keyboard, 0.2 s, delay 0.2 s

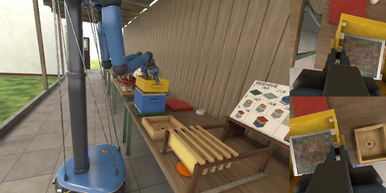R 125 198 1154, 44 89 15, 33 0 -94, 18. L 44 200 1390, 44 88 15, 33 -1 -94, 18. Base. Camera 1227, 3 29 96, 100 -9 0

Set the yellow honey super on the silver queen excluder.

R> s1 x18 L> w1 x18
